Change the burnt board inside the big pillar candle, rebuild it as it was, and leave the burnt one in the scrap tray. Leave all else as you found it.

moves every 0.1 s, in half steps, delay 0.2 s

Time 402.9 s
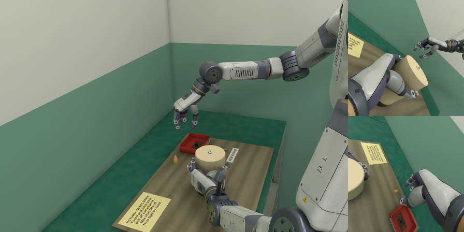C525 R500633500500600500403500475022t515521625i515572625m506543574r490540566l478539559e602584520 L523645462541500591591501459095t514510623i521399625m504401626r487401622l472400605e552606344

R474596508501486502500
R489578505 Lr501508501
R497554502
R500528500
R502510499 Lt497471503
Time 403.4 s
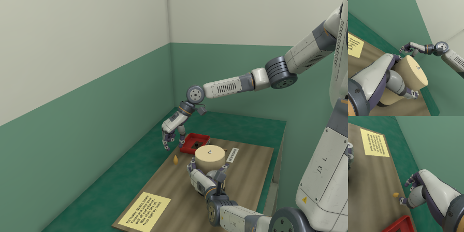C525 R491655502500600500407500464022t515521625i515572625m506543574r490540566l478539559e592587511 L523645462541500591591501459095t515510623i521398625m504401626r487401622l472400605e552606344

L502500499499500498500
R501500502500500500500
hold
R500500500
hold
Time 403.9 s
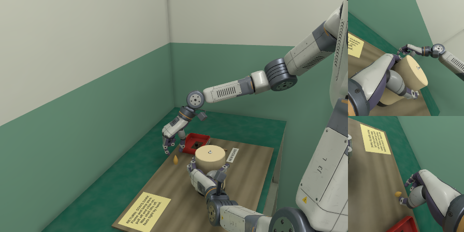C525 R492657502500600500406500465022t515521625i515572625m506543574r490540566l478539559e592587511 L523645462541501591591501459095t515510623i521398625m504401626r487401622l472400605e552606344

L500500500t496472503i501509502
hold
R500512500t500506500i499496500
R498534501
R498546501t500506500i500496500
R498544501t500505500i500495500
R500530500t500505500i500495500
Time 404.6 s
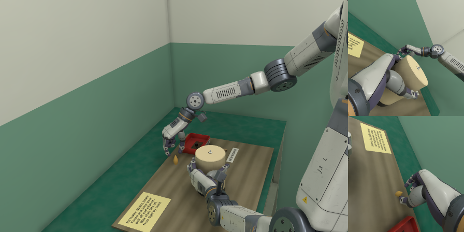C525 R491661502500600500406500465015t515526625i515570625m506543574r490540566l478539559e590588508 L523645462541501591591501459095t515510623i521398625m504401626r487401622l472400605e552606344

Rt500504500i500495500
Rt500504500i500495500
R500500500t500505500i501495500
Rt500505500i501495500
Rt500503499i500497499
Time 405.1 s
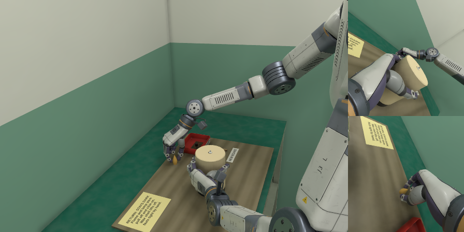C525 R491666502500600500406500465006t515532625i515563626m506543574r490540566l478539559e589589506 L523645462541501591591501459095t515510623i521398625m504401626r487401622l472400605e552606344

Rt501507497i501493497m500500498r500501498l501500499
Rt501512496i501488496m500500497r500500497l501500497
Rt501513496i502488496
R500498500m500500497r500500497
R500486500m500500497r500500497l500500498
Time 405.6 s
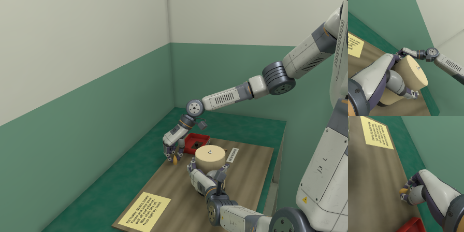C525 R491666502500600500406500465004t515534624i515561625m506544572r490540564l479539557e589589506 L523645462541501591591501459095t515510623i521398625m504401626r487401622l472400605e552606344

R500470500m500500497r500500497l500500498
R502446499m500500497r500500497l500501498
R504426495
R508408487m500500497r500501497l500501498
R516402477e530478542
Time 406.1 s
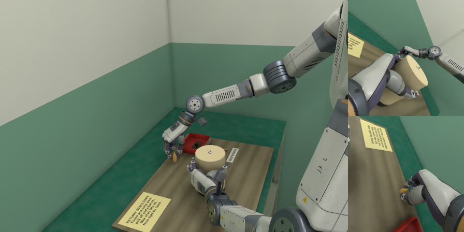C525 R492659502500600500406500465004t515534624i516561625m506544568r490540560l479540554e592588511 L523645462541501591591501459095t515510623i521398625m504401626r487401622l472400605e552606344

R527404465m500500497l500501498
R535410455m500500497r499501499
R544424443
R552434433
R558450424t502513496m500501499r500501499l500500499
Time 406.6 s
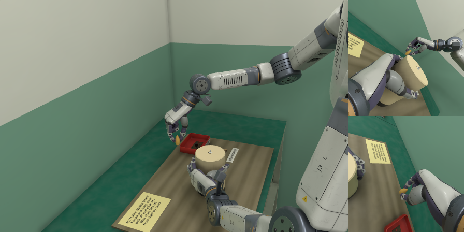C525 R497636494499600501406500465004t515534624i516561625m506544564r490541557l478541552e601584519 L523645462541501591591501459095t515510623i521398625m504401626r487401622l472400605e552605344

R560460420
R564472415
R564480415
R560488420 Lt495472503m501512500r500508501l501504502
R554494429
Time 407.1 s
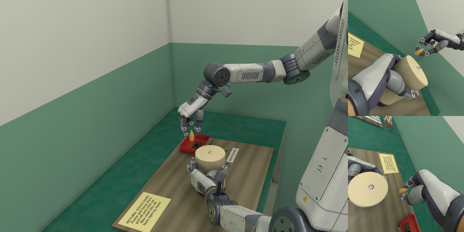C525 R512625475499600500406499465004t516534624i516561625m506545563r490542556l478541551e609587520 L523645462541501591591501459095t515510623i521398625m504401626r487401622l472400605e552605344

R541498447
R526500464
R511500483
hold
hold
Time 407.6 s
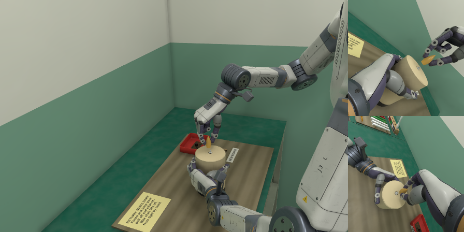C525 R522624462499600500406500465004t516534624i516561625m506545563r490542556l478541551e612591516 L523645462541501591591501459095t514510623i521399625m504401626r487401622l472400605e552605344

hold
hold
Lt497472504i500508502
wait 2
R504508502497500499500
R507514503496500501500
R505518504496500501500
R501514502
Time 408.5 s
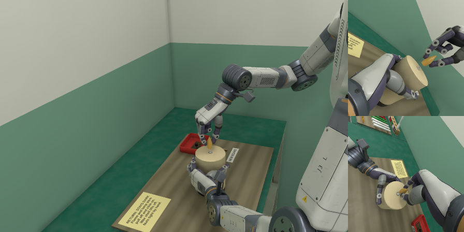C525 R523625462500600499406500465004t516534624i516561625m506545563r490542556l478541551e613591517 L523645462541501591591501459096t514511623i521398625m504401626r487401622l472400605e552605344

R499512498
R499510498
hold
hold
hold
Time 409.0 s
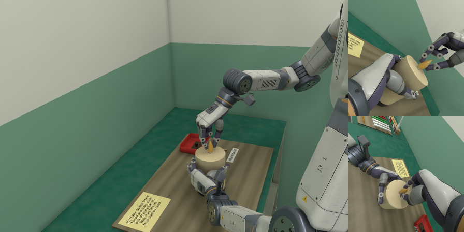C525 R523628462499600498406499465004t516534624i516561625m506545563r490542556l478541551e614591516 L523645462541501591591500459096t514511623i521398625m504401626r487401622l472400605e552605344

R500504500t502517494i502484495m500500501r500501500
R500508500t504529487i505472487r500500501l501500501
R500514500t505540478i508462478 Lt498472504i500508502m500512501
R502518499t506540477i509461477
R502522499r500501499
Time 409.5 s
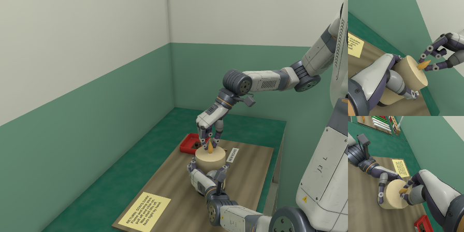C525 R523628462499600498406498465003t516535624i516561625m506545563r490542557l478541551e615592516 L523645461541501591591501459096t514511623i521398625m504401626r487401622l472400605e552605344

R500528500m500500499l500500499
R500530500t505539478
R500532500
hold
hold
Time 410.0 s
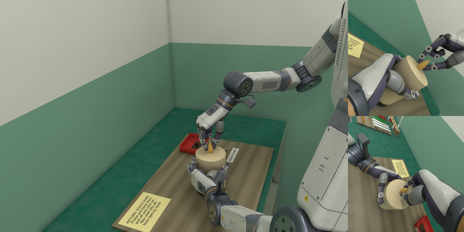C525 R523629462498600497407497465002t516536623i516561625m506545563r490543556l478541551e615592516 L523645461541501591591501459096t514511623i521398625m504401626r487401622l472400605e552605344

R501524502
R501514502
R501508502
R501502502 Lt499472504l500505502
R501500502
